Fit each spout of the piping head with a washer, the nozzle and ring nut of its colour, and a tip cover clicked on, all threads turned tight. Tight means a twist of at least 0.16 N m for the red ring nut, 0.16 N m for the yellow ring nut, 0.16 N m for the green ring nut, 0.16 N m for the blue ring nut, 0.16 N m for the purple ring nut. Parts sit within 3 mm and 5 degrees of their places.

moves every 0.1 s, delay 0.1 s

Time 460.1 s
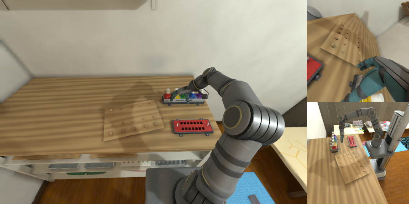C546 R539620367497600506402496520081t512490603i521588605m505589606e556556287

R481507482501474500500
R481506481501474500500
R482507481501474500500
R481507481501474500500
R481507482501474500500
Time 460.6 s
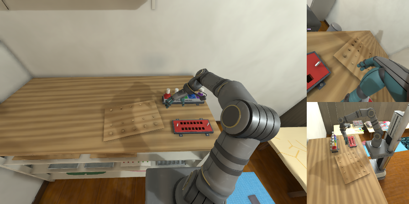C546 R531623360495600506401496485081t512490603i521588605m505589606e556557288

R481507482501474500500
R481507482501473500500
R482507482501473500500
R482507481501474500500
R481507481501474500500
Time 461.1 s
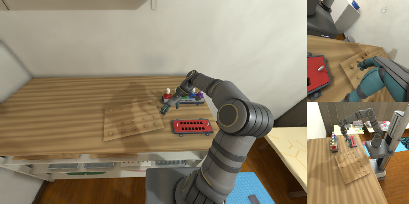C546 R524626353493600505412496452081t512490603i521588605m505589606e555558291

R481506481501474500500
R481506481501474500500
R482506482501474500500
R483506483501476500500
R487505488501482500500
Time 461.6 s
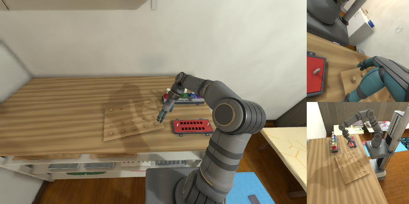C546 R517628345492600504434498425081t512490603i521588605m505589606e553559293

R493503493
hold
hold
hold
hold
R497501497500495500500
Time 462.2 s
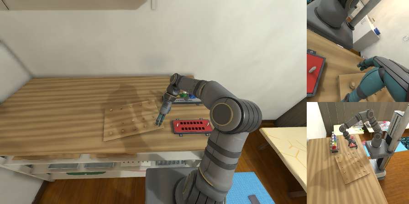C546 R514629343491600504444498417081t512490603i521588605m505589606e552559294

R495502494500491500500
R493503492500489500500
R494502493501491500500
R496501496501494500500
hold
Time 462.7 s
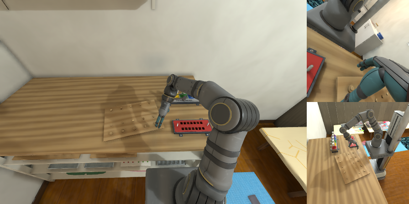C546 R512630341491600503452498412081t512490603i521588605m505589606e551559294

hold
R500500500
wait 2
R501509500
R501518500
R501528500
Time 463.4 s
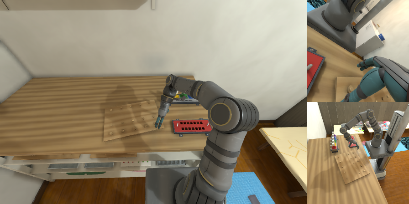C546 R512631341491600504454499411081t512490603i521588605m505589606e551559294

R501531500499501500500
R501529500
R500522500
R497514501
R493507503
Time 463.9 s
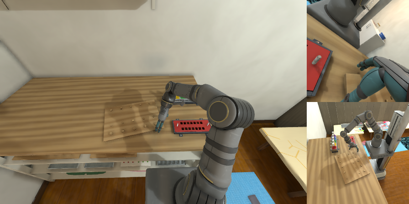C546 R512641340491600503453498412081t512490603i521588605m505589606e552562298

R490503503
R487500503501501500500
R483499502501502500500
R478499501
R471500500500503501500
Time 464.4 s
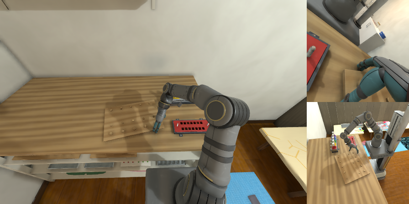C546 R508643341491600503452499412081t513490603i521588605m505589606e551563300

R463500500500503501500
R455500501500504501500t496503501
R449499501500505500500m500499499
R443499502500505500500t495504501
R439499503500506500500t495505501
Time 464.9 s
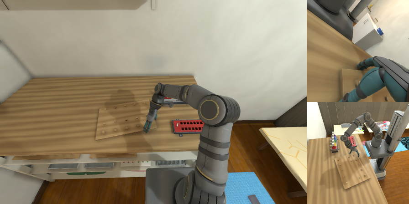C546 R494643342491600504448499414081t516488603i521588605m506589605e547565303

R436500504500506500500t495505501m499499500
R435500505500506501500t495505501
R435500506500506501500m499498501
R436500507500506501500
R439500508500506501500
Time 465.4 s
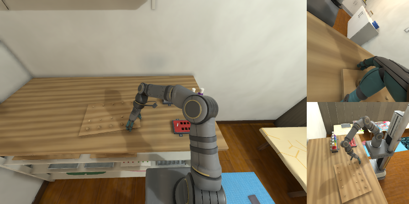C546 R471643343492600504442499419081t513490603i521588605m505590605e536571309

R443500508500506500500m499497501
R450500508501505500500
R456500507501505500500t497505501
R464500507
R471500506500503501500
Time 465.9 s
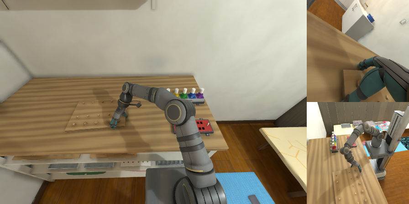C546 R450643346492600505436499423081t512490603i521588605m505589605e523580314

R479500505500502501500t498504501
R485499503
R491499502m500497500
Rt498505501
hold
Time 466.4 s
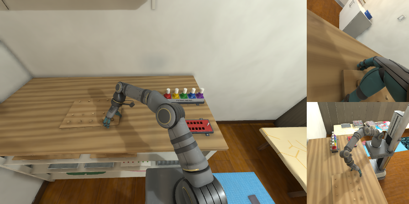C546 R441643348492600505434498425081t512490603i521588605m505589605e516585314

Rt499505501
hold
Rt499503500
Rm499498500
Rt500501499
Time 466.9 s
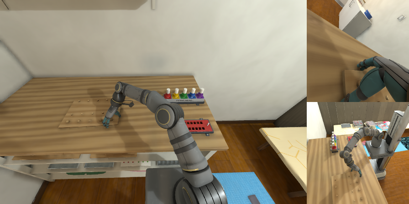C546 R440643348492600505434498425081t512493604i521588605m506588605e516586314

hold
Rt500502500
R502499501m500499501
Rt500502500m500500501
hold
R501499500t501499500
Rt500496501
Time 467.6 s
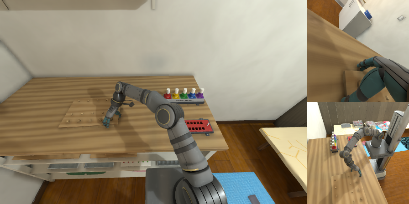C546 R441643349492600505434498425080t513495603i521588605m505588606e516586314

hold
Rt500497500m500501499
hold
R502498500
R504495499
R506490498
R509485495
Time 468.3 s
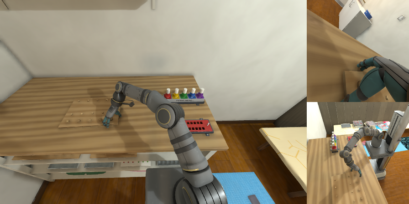C546 R441642348492600505434498425081t512491603i521588605m505589605e516585314

R512479492
R516470488
R520462483
R525452479
R527448476
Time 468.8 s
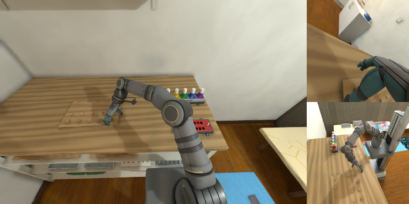C546 R446633344491599505434498425081t513491603i521588605m505589605e521578311

R527450477
R523456480
R518467485
R513476489
hold
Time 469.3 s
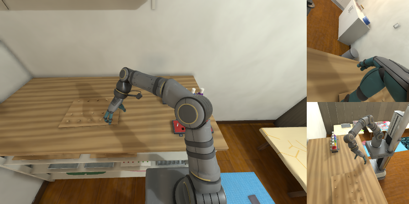C546 R455615336491599506434498425081t513490603i521588605m505589605e530564301

hold
hold
hold
R501499500
hold
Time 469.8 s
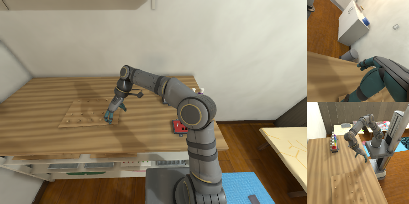C546 R456613335492600505434498425081t513490603i521588605m505589605e531563300

hold
hold
hold
hold
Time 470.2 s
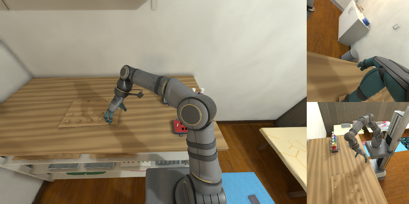C546 R456613335492600505434498425081t513490603i521588605m505589605e531563300

hold
hold
hold
hold
hold
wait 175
done
